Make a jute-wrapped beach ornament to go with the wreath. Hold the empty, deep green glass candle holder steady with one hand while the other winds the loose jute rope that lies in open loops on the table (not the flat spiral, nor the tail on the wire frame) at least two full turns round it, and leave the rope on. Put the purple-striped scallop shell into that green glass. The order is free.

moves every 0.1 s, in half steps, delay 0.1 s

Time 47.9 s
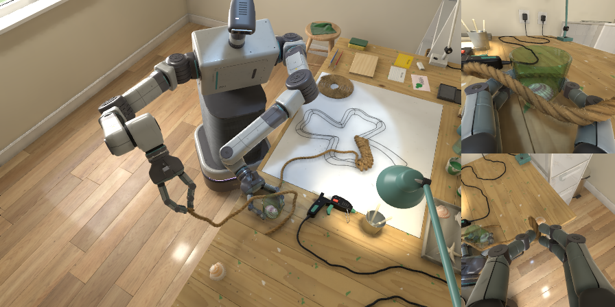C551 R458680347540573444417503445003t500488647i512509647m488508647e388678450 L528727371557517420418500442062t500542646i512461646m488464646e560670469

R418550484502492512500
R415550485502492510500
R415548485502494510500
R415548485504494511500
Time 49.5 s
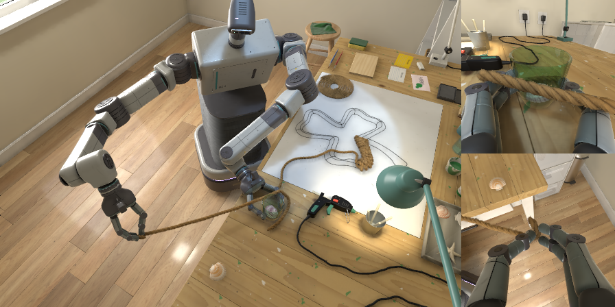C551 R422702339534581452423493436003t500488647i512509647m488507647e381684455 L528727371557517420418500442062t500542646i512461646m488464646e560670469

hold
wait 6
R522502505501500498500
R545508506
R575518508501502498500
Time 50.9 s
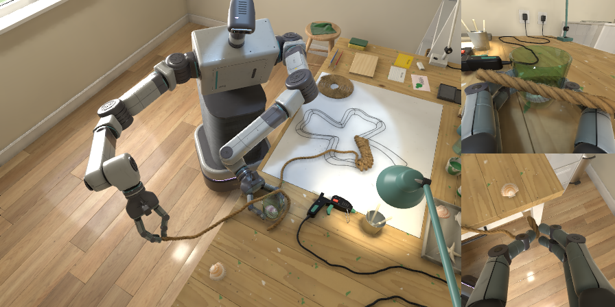C551 R444708341534581452422496438003t500488647i512509647m488507647e386685451 L528727371557517420418500442062t500542646i512461646m488464646e560670469

R613532512501502498500
R613526512501502498500
R616518513502504496500
R616496515500506496500
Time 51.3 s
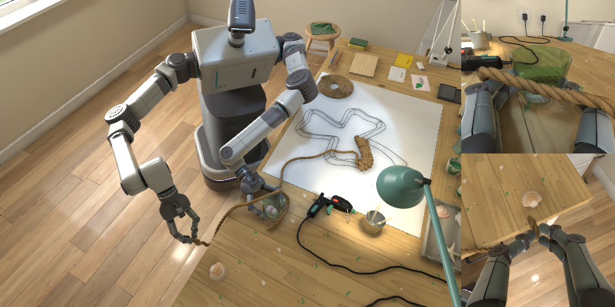C551 R467715342534581452421497439003t500488647i512509647m488507647e395688446 L528727371557517420418500442062t500542646i512461646m488464646e560670469

R608470518497506492500
R598444520496506489500
R591426522496506489500
R584418523496508489500
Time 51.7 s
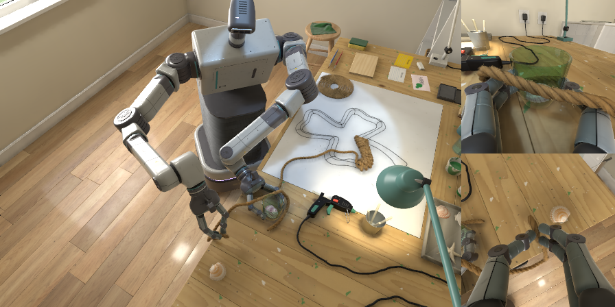C551 R488709345537578449418501443003t500488647i512509647m488507647e404685441 L528727371557517420418500442062t500542646i512461646m488464646e560670469

R581416524494508489500
R579414523494506489500
R579414523496506489500
R581412524497506488500
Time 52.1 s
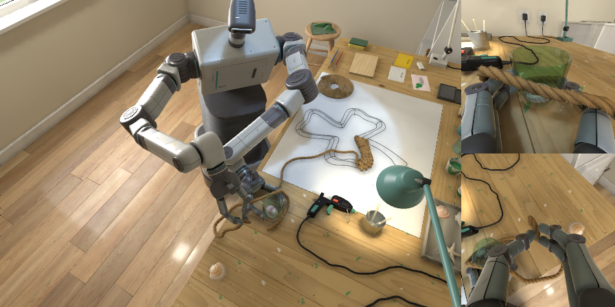C551 R504692349540573445416506447003t500488647i512509647m488507647e413679438 L528727371557517420418500442062t500542646i512461646m488464646e560670469

R581414524494508489500
R582412522494508489500
R582418522494508489500
R591424522495508487500
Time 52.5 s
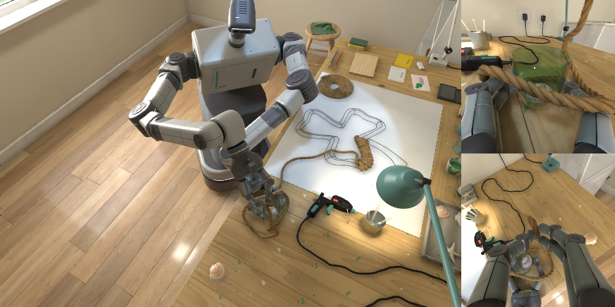C551 R521675353542568441414511451003t500488647i512509647m488507647e425671436 L528727371557517420418500442062t500542646i512461646m488464646e560670469

R595436521497508488500
R601452518501510487500
R605468515506514485500
R606486513509516484500
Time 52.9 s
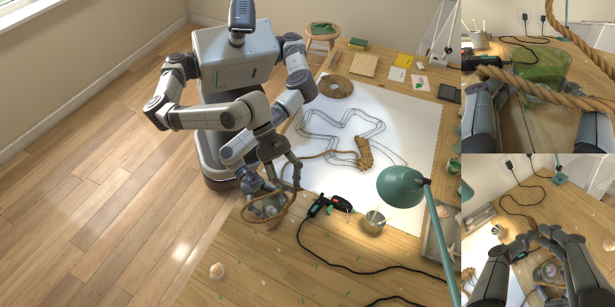C551 R541664357544564437412519457003t500488647i512508647m488507647e443664436 L528727371557517420418500442062t500542646i512461646m488464646e560670469

R604494516510516487500
R599506532510514487500
R588514549509514489500
R570522565510512491500
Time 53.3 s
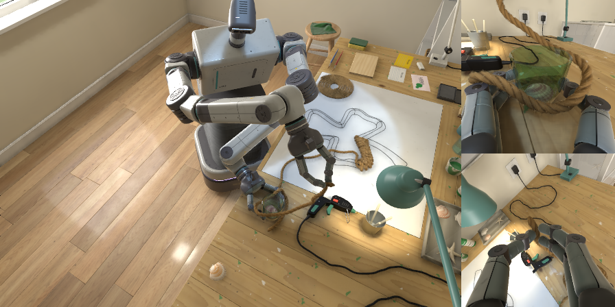C551 R561664361544565438410530468003t500488647i512508647m488507647e460660440 L528727371557517420418500442062t500542646i512461646m488464646e560670469

R554526576511512494500
R541530583512510497500
R536530588512508497500
R536530588512508497500
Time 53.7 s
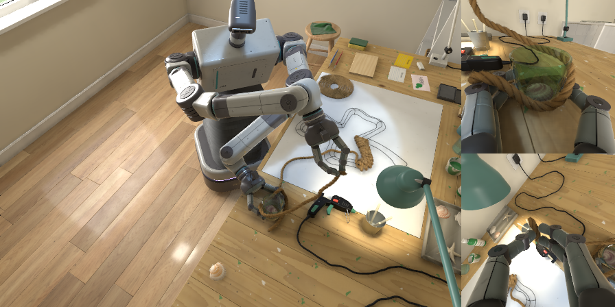C551 R572670376541568440409536478003t500488647i512508647m488507647e464661441 L528727371557517420418500442062t500542646i512461646m488464646e560670469

R533530584512508497500
R533530584512508498500
R531530581510508498500
R527524568510506498500
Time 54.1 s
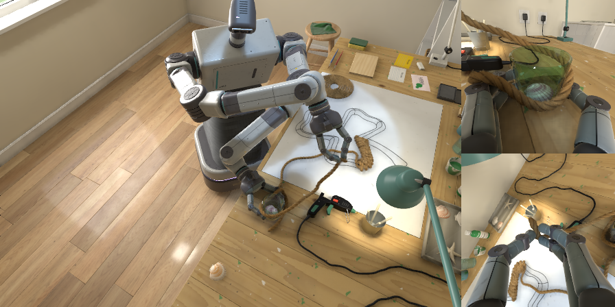C551 R579677393540572443409539487003t500488647i512508647m488507647e468663442 L528727371557517420418500442062t500542646i512461646m488464646e560670469

R517516547507506499500
R509506525
R503500512
hold
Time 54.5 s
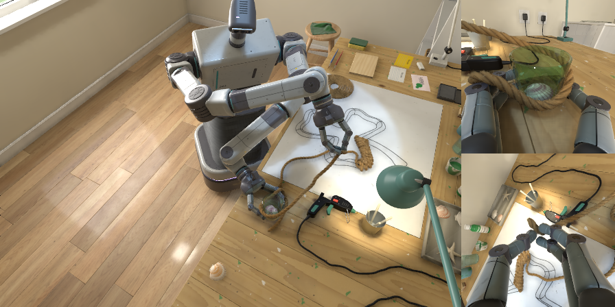C551 R582681401538574445409541491000t500490646i512509648m488503645e470663443 L528727371557517420418500442062t500542646i512461646m488464646e560670469

hold
hold
hold
R497498501
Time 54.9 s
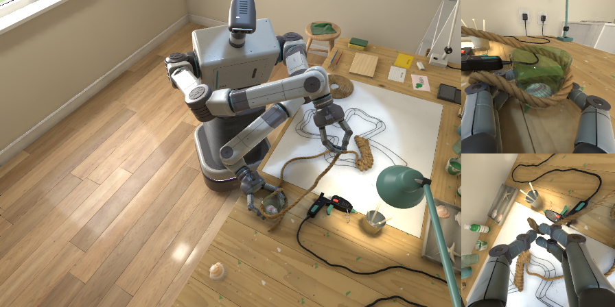C551 R582681401538574445409541491000t500490646i512509648m488503645e470663443 L528727371557517420418500442062t500542646i512461646m488464646e560670469

hold
hold
hold
hold
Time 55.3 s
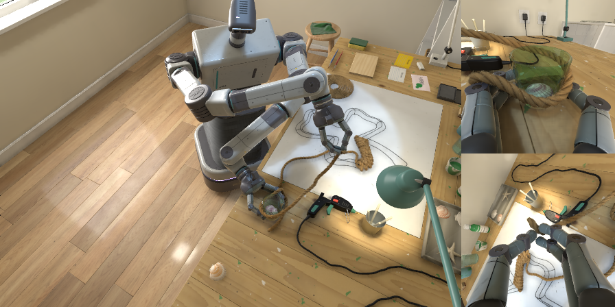C551 R582681401538574445409541491000t500490646i512509648m488503645e470664443 L528727371557517420418500442062t500542646i512461646m488464646e560670469

hold
hold
hold
hold
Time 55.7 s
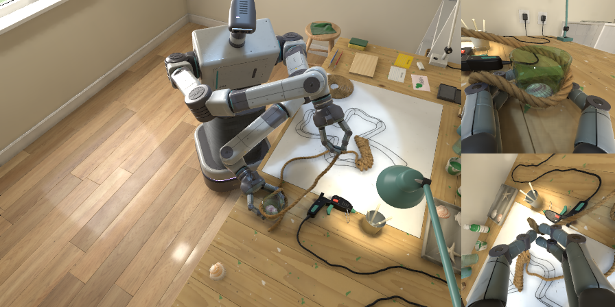C551 R582681401538574445409541491000t500490646i512509648m488503645e470664443 L528727371557517420418500442062t500542646i512461646m488464646e560670469

hold
R493514495503502499500
R487532486
R477550477505504498500
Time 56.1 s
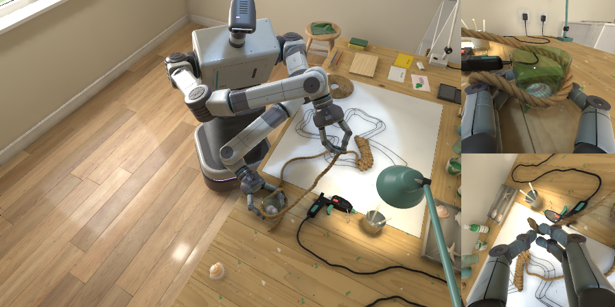C551 R581683400538574445409541492000t500490646i512509648m488503645e468665442 L528727372557517420418500442062t500542646i512461646m488464646e560670469

R472554475507506499500
R460556476508508497500
R451552481508510497500
R439542489509512495500
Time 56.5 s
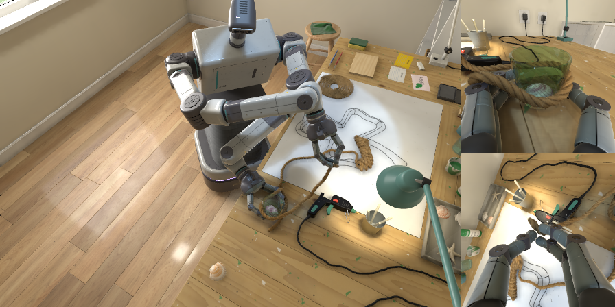C551 R575694395537576447410543498000t500490646i512509648m488503645e461672438 L528727371557517420418500442062t500542646i512461646m488464646e560670469

R434532498509514493500
R428520501510514491500
R424512500512516492500
R424500494512518492500
